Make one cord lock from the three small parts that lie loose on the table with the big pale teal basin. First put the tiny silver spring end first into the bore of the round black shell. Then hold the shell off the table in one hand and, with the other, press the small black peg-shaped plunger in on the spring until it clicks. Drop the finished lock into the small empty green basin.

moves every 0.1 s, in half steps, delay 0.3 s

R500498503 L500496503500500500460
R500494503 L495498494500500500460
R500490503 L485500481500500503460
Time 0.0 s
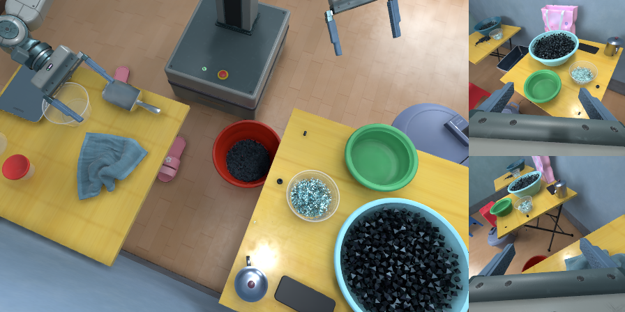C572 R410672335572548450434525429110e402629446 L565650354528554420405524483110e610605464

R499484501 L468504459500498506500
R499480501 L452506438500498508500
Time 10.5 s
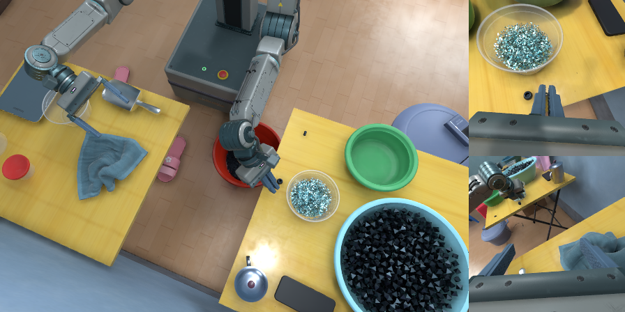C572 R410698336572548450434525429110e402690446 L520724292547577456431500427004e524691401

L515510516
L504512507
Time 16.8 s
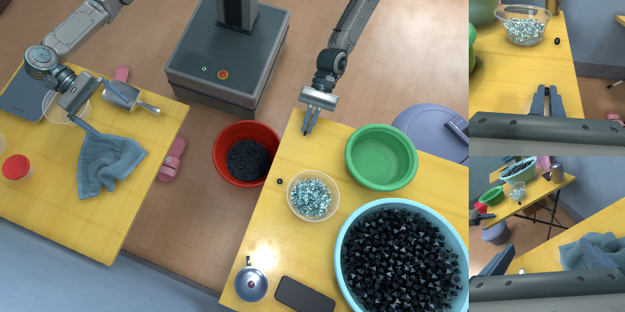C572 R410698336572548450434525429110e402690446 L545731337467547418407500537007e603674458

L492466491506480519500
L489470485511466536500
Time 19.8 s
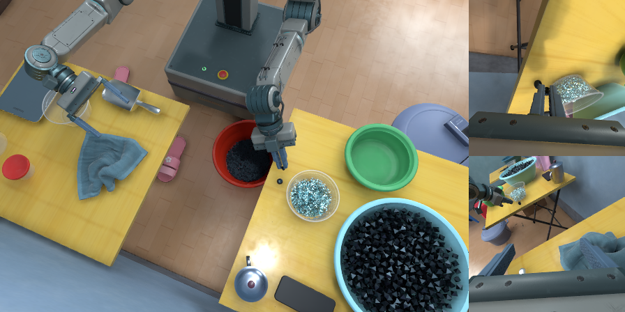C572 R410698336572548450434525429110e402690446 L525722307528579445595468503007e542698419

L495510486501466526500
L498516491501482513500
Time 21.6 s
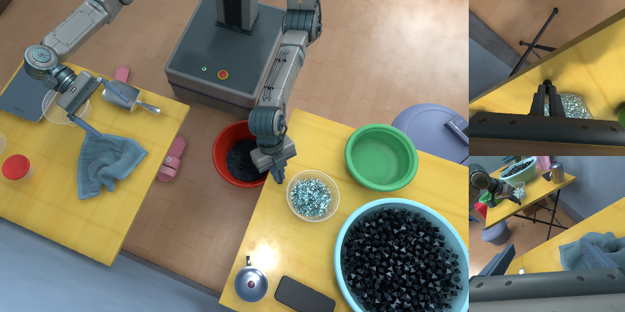C572 R410698336572548450434525429110e402690446 L523727300522588458589500545007e541694408

L501508501
hold
L500510503
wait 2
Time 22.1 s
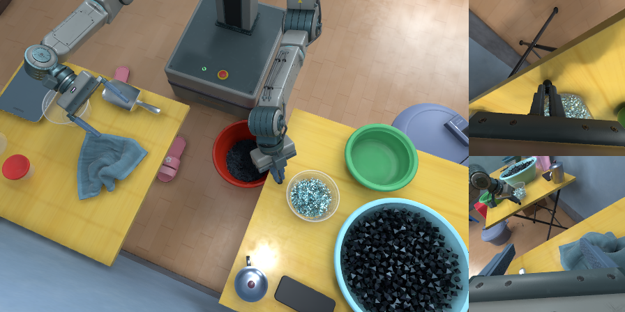C572 R410698336572548450434525429110e402690446 L523727300522588457589500545007e541694408

L501500501
L501488501
L501470501
L500454500
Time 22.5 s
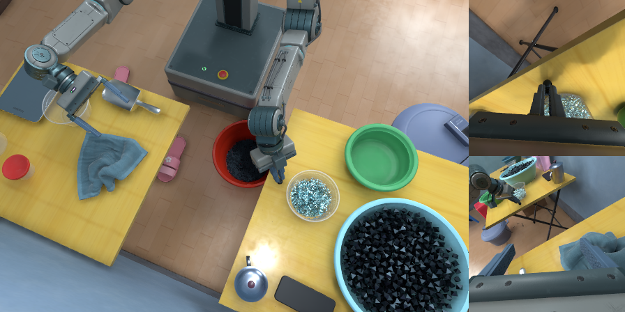C572 R410698336572548450434525429110e402690446 L523727300522588457589500545007e541694408

L500452503
L500464503
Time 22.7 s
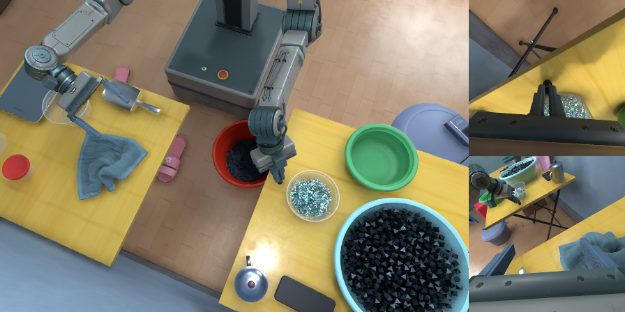C572 R410698336572548450434525429110e402690446 L523727300522588458589499545007e541694408

L501478501
hold
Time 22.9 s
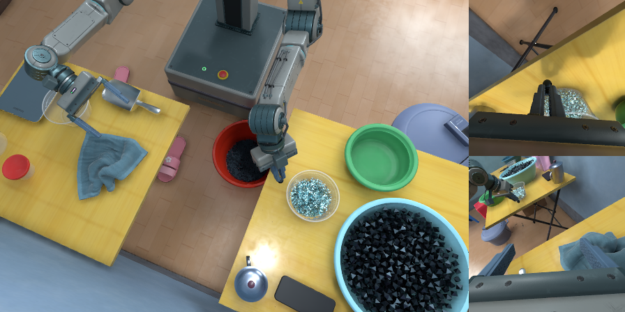C572 R410698336572548450434525429110e402690446 L523723300522588458589499545007e541694407

hold
L499496501
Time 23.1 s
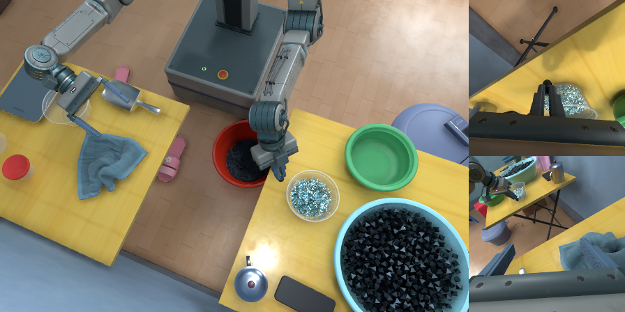C572 R410698336572548450434525429110e402690446 L523720300522588458589499545007e541693406

hold
R501498501500500500460 L496496501500502500500
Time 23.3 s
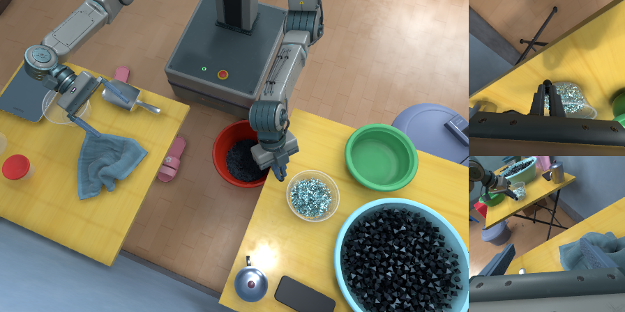C572 R410698336572548450434525429110e402690446 L523719300522588458589499545007e542693406

R503496500499498501460 L486492505500508500500
R506496500499494501460 L468486510500518500500
R509494498497488503460 L442478520501534501500
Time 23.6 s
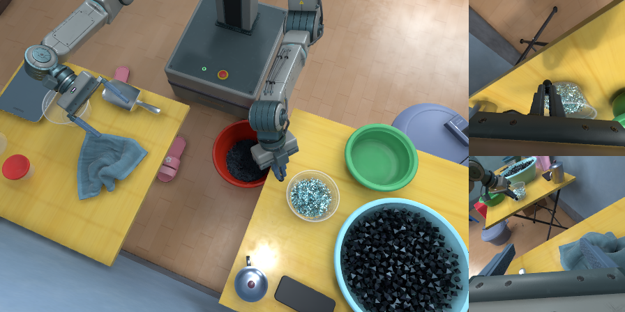C572 R410698336572548450434525429110e402690446 L523719300522588458589499545007e541693406

R514494495496484504460 L421472526501548501500
R519492494494480505462 L405466532501558501500
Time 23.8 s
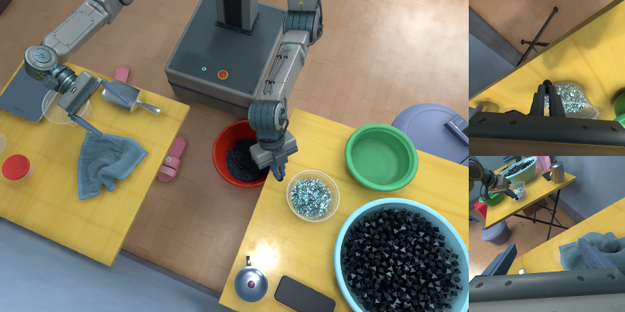C572 R410698336572548450435525429093e402690446 L522719301520588458591499542007e541693406

R523492493493476507500 L396462534500562500500
R526490490491472508500 L392460535500564500500
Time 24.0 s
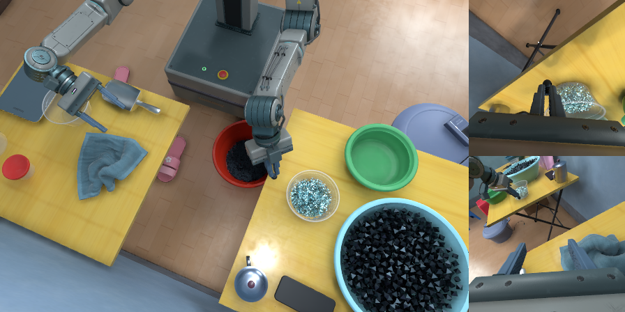C572 R411697335574548453437524426070e402689445 L516717302515589456595500532007e540694407

R530490489491468508500 L390460537500564500500
R532490488491466508500 L392460535500564500500
